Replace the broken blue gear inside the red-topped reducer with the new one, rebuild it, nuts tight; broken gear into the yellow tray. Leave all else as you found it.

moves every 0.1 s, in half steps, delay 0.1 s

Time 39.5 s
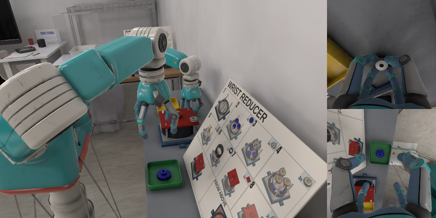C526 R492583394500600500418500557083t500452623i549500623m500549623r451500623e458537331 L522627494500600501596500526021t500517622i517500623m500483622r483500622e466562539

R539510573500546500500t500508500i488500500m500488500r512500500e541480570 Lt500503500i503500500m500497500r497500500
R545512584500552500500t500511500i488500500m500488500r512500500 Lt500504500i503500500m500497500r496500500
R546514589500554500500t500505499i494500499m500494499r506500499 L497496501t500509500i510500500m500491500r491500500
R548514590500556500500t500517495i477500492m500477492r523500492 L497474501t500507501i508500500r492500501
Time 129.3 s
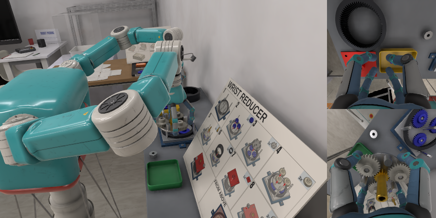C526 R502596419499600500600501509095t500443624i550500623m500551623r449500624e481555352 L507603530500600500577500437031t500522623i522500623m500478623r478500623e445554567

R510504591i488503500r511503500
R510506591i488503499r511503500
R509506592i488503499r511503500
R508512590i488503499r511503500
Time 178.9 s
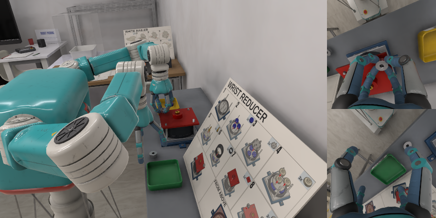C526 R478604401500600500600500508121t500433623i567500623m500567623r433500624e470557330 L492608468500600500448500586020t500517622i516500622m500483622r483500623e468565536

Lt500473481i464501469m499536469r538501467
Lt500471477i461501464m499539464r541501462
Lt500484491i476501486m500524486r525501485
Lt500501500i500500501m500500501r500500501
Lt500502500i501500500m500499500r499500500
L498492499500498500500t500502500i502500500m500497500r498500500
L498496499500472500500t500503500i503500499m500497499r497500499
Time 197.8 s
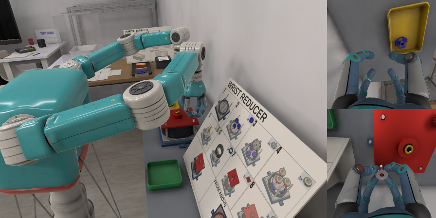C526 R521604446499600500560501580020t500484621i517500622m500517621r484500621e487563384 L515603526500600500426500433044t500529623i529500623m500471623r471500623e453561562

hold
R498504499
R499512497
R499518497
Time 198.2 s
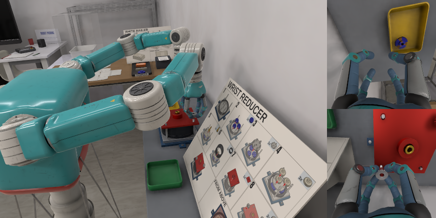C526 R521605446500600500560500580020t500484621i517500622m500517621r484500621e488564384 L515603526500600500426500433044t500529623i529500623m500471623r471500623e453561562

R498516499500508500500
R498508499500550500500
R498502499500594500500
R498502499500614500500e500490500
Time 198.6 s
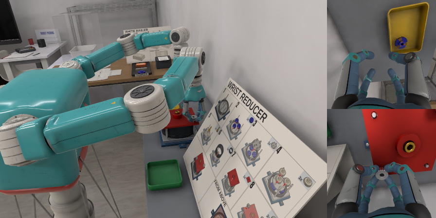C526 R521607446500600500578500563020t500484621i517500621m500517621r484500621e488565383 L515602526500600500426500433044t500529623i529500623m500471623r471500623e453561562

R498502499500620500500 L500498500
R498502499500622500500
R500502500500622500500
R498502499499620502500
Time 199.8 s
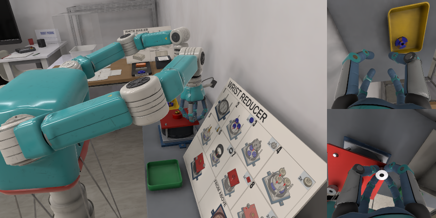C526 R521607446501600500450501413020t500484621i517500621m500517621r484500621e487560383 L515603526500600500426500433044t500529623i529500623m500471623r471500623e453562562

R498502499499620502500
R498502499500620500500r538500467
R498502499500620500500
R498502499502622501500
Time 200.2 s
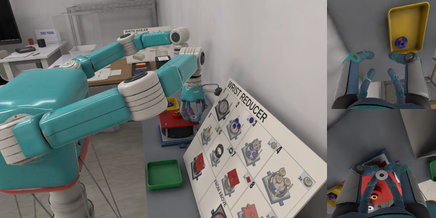C526 R521607446501600500404501473020t500484621i517500621m500517621r484500621e486557383 L515603526500600500426500433044t500529623i529500623m500471623r471500623e453561562

R498502499501622503500
R498502499499620502500
R498502499500620500500
R498502499500620500500e493482503
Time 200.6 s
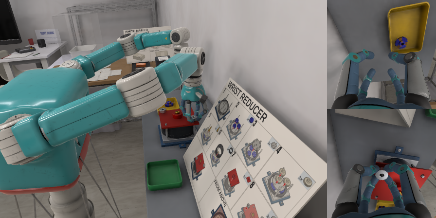C526 R521608446500600500419500558020t500484621i517500621m500517621r484500621e485555383 L515603526500600500426500433044t500529623i529500623m500471623r471500623e453561562

R498502499500622500500
R498502499500622500500
R498502499502612501500
R498500499502572501500
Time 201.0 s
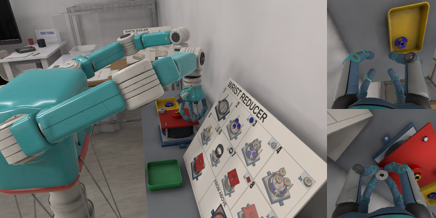C526 R520608446501600500494500600020t500484621i517500621m500517621r484500621e484551384 L515603526500600500426500433044t500529623i529500623m500471623r471500623e453561562

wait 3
Rt500516491i477500486m500476486r523500487
Rt500500499i499500500m500499500r501500500
Rt500499500i501500500m500501500r499500500
R498502499500492500500t500498500i502500500m500502500r498500500
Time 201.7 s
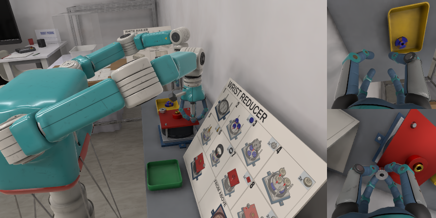C526 R520607446500600500515500599021t500483622i518500622m500518622r483500622e483550384 L515603526500600500426500433044t500529623i529500623m500471623r471500623e453561562

R498502499500450500500t500497500i503500500m500503500r497500500
R498500499500406500500t500492500i507500500m500507500r492500500
R498496499500386500500t500491501i508500501m500509501r491500501
R497496501498382499500m500507501
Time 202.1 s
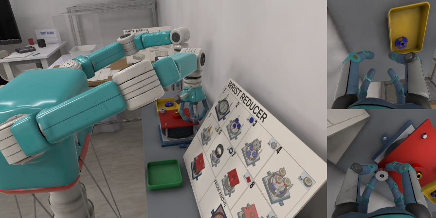C526 R521608446500600500479500598030t500479622i522500622m500522622r479500622e484552384 L515603526500600500426500433044t500529623i529500623m500471623r471500623e453561562

R499496502498382499500
R497496501500382500500
R497496501500380500500i501500500
R498496499501380498500i501500500
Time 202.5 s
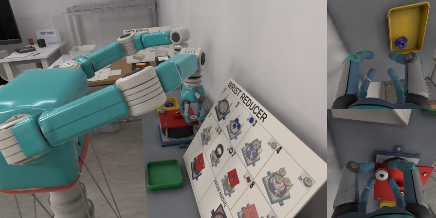C526 R521608446500600500411500546043t500472623i528500623m500528623r472500623e485555383 L515603526500600500426500433044t500529623i529500623m500471623r471500623e453561562

R497498501500380500500
R498496499500382500500
R497496501500382500500
R498496499501380498500
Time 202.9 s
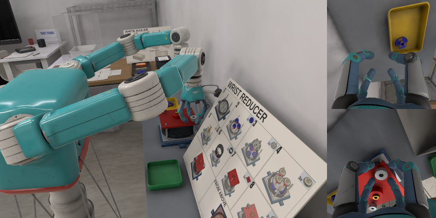C526 R520608446500600500409500460043t500472623i528500623m500528623r472500623e486558383 L515603526500600500426500433044t500529623i529500623m500471623r471500623e453561562

R497496501501380498500
R498496499500380500500
R497498501500380500500
R498496499500382500500
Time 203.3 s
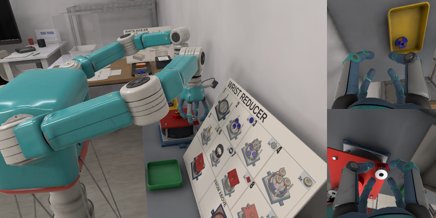C526 R520607446500600500485500401043t500472623i528500623m500528623r472500623e487561383 L515603526500600500426500433044t500529623i529500623m500471623r471500623e453561562

R498496499501382498500
R497496501501380498500
R498496499500380500500
R498496499500380500500
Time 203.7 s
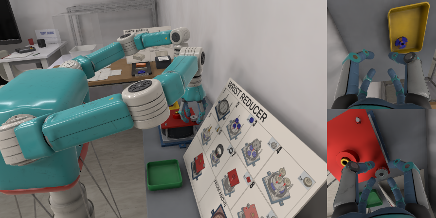C526 R520607446500600500559500419043t500472623i528500623m500529623r472500623e487562382 L515603526500600500426500433044t500529623i529500623m500471623r471500623e453561562

R499496502501380498500
R497496501499380497500
R498496499498382499500
R498498499500382500500
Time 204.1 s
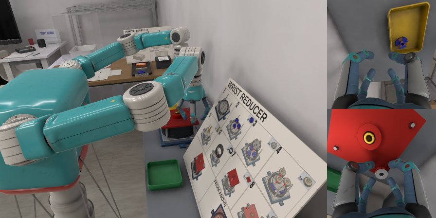C526 R520607446501600500600499496043t500472623i528500623m500529623r472500623e488564383 L515603526500600500426500433044t500529623i529500623m500471623r471500623e453561562

R498498499500380500500
R498496499500388500500
R497496501500430500500
hold
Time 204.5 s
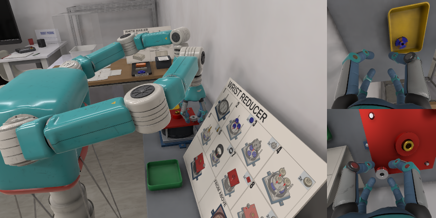C526 R521607446500600500563500578043t500472623i528500623m500529623r472500623e488565383 L515603526500600500426500433044t500529623i529500623m500471623r471500623e453561562

R497496501500496500500
hold
hold
R500498500t500503500i496500500m500496500r504500500
R500500500t500511500i488500500m500488500r512500500
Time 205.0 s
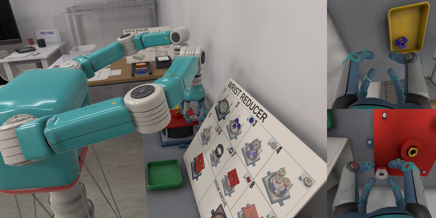C526 R520607446500600500559500581043t500472623i528500623m500528623r472500623e488565383 L515603526500600500426500433044t500529623i529500623m500471623r471500623e453561562

hold
R498498499500510500500t500511500i489500500m500488500r511500500
R498498499500550500500t500507497i488500495m500488495r512500495
R498498499500592500500t500517490i474500484m500475484r525500484
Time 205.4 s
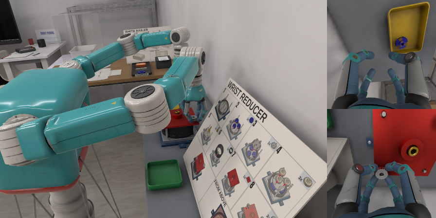C526 R521607446500600500562500579024t500481623i519500624m500519624r481500624e488565383 L515603526500600500426500433044t500529623i529500623m500471623r471500623e453561562

R498498499500614500500t500526481i463500470m500464470r536500470
R498496499500620500500t500526481i463500469m500463469r536500469e498488499
R498494499500620500500t500527479i462500466m500462467r537500467
R498494499500620500500t500528479i461500465m500462466r538500466
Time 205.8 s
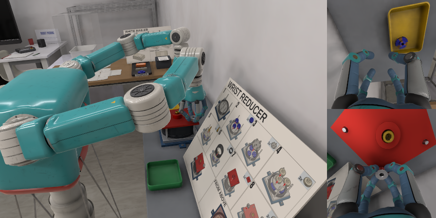C526 R521607446500600500599500513020t500483622i517500622m500517622r484500622e488564383 L515603526500600500426500433044t500529623i529500623m500471623r471500623e453562562

R500494500500620500500m500461465
R500494500500620500500t500528479i461500464r538500465
R498494499500620500500
R498494499500620500500
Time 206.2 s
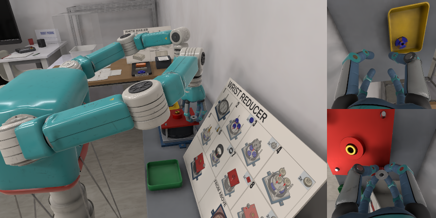C526 R520608446500600500572500431020t500484622i517500622m500517622r484500622e487563383 L515603526500600500426500433044t500529623i529500623m500471623r471500623e453561562

R498494499500618500500
R498494499500618500500
R498494499500620500500
R498494499500620500500
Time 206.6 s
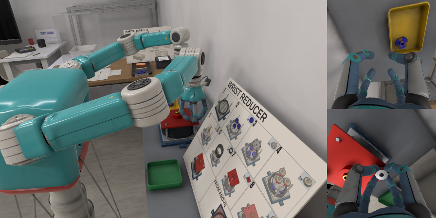C526 R520608446500600500481500402020t500484622i517500622m500517622r484500622e487560383 L515603526500600500426500433044t500529623i529500623m500471623r471500623e453561562

R498494499500620500500e496484500
R498494499500620500500
R498494499500620500500
R498494499500620500500
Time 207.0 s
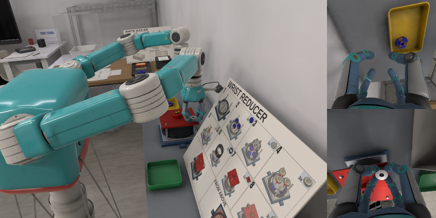C526 R520608446500600500417500444020t500484622i517500622m500517622r484500622e486558383 L515603526500600500426500433044t500529623i529500623m500471623r471500623e453561562

R498494499500620500500
R498494499500620500500
R498494499500620500500
R498494499500618500500
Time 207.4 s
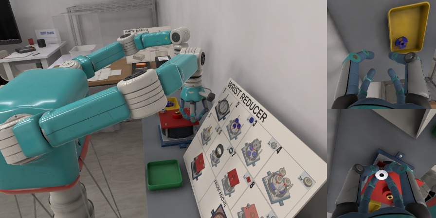C526 R521608446500600500404500529020t500484621i517500622m500517622r484500622e486556383 L515603526500600500426500433044t500529623i529500623m500471623r471500623e453561562

R497494498500618500500
R497494498500620500500e492478502
R498494499500620500500
R498494499500612500500
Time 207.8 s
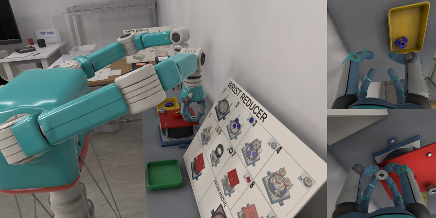C526 R521608446500600500462500593020t500484621i517500622m500517622r484500622e484552384 L515603526500600500426500433044t500529623i529500623m500471623r471500623e453561562

R498494499500570500500
R498494499500526500500
hold
hold
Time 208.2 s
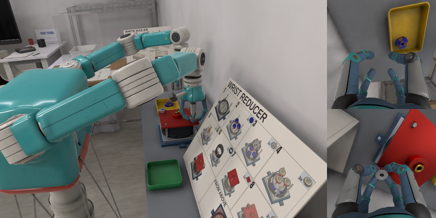C526 R520608446500600500515500599020t500484621i517500622m500517622r484500622e484550384 L515603526500600500426500433044t500529623i529500623m500471623r471500623e453561562

Rt500522486i467500476m500468476r532500476
Rt500508496i487500494m500487494r513500494
R498494499500498500500t500499500i501500500m500501500r499500500
R498494499500490500500t500498500i502500500m500502500r498500500
R497496498500450500500t500497500i502500500m500502500r497500500
R496496500500408500500t500497499i503500499m500503499r497500499
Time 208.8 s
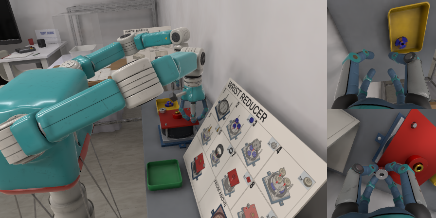C526 R521607446500600500508500600025t500481622i520500623m500520623r481500623e484551384 L515603526500600500426500433044t500529623i529500623m500471623r471500623e453561562

R497498501500386500500t500492501i508500500m500509500r490500500
R497498501501382498500m500510500
R498498499501380498500t500494501m500507501r493500501
R498498499498380499500m500503500
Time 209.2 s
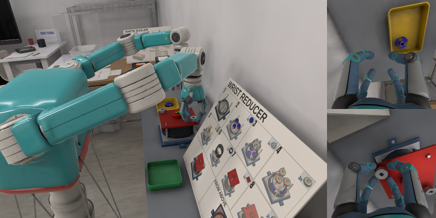C526 R520607446500600500439500580038t500475623i525500623m500526623r474500623e485553383 L515603526500600500426500433044t500529623i529500623m500471623r471500623e453561562

R497498501498380499500
R497498501500382500500i501500500
R498498499500382500500
R498496499501380498500
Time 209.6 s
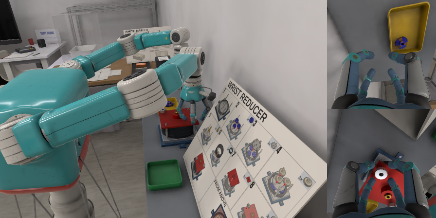C526 R520608446500600500400500492044t500472623i528500623m500529623r471500623e486557383 L515603526500600500426500433044t500529623i529500623m500471623r471500623e453561562

R497496501501380498500
R498498499500380500500
R497498501500380500500
R497498501500382500500
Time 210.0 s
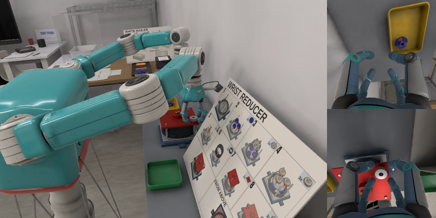C526 R520607446500600500435500424044t500472623i529500623m500529623r471500623e487559382 L515603526500600500426500433044t500529623i529500623m500471623r471500623e453561562

R497498501500382500500
R498496499501380498500
R498496499501380498500
R498496499500380500500
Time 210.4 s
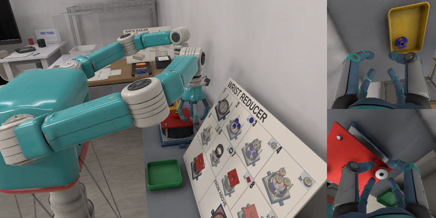C526 R520607446500600500530500404044t500472623i529500623m500529623r471500623e487562382 L515603526500600500426500433044t500529623i529500623m500471623r471500623e453561562

R499498502500382500500
R499498502501382498500
R498496499501380498500
R498496499498380499500
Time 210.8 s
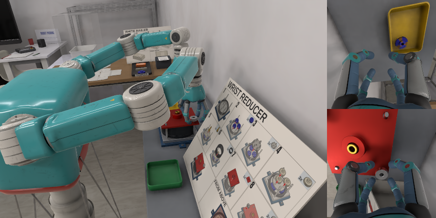C526 R520608446500600500588500452044t500472623i529500623m500529623r471500623e488563383 L515603526500600500426500433044t500529623i529500623m500471623r471500623e453561562

R498498499500380500500
R498498499500380500500
R498496499501382498500
R497496501501390498500
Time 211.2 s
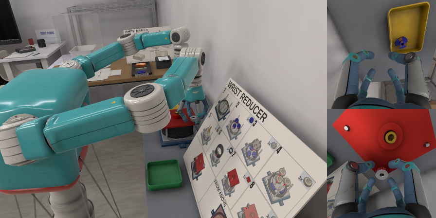C526 R521608446500600500592500539044t500472623i529500623m500529623r471500623e488565383 L515603526500600500426500433044t500529623i529500623m500471623r471500623e453561562

R497498501500430500500
R498498499500474500500
hold
hold
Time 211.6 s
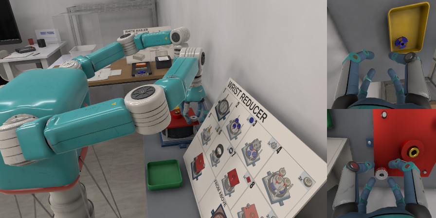C526 R520607446500600500559500581044t500472623i529500623m500529623r471500623e488566382 L515603526500600500426500433044t500529623i529500623m500471623r471500623e453561562

Rt500503500i496500500m500497500r504500500
R499496502t500511500i488500500m500489500r512500500
R499496502498502499500t500511500r512500500
R497496501498510499500t500511500i488500500m500489500r512500500
R498498499500550500500t500504500i495500500m500495500r506500500
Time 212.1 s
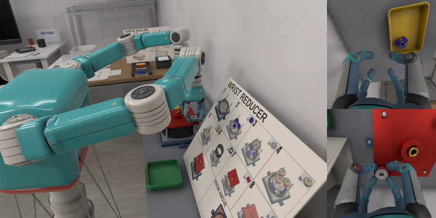C526 R521607446500600500560500580029t500480623i521500623m500522623r479500624e488566383 L515603526500600500426500433044t500529623i529500623m500471623r471500623e453561562

R498498499500592500500t500501500i498500499m500499500r502500499
R498498499500614500500t500513493i480500489m500482490r520500488
R497498501500618500500t500524484i466500474m500467476r534500474e497486498
R498498499502618501500t500530477i459500464m500460466r541500464
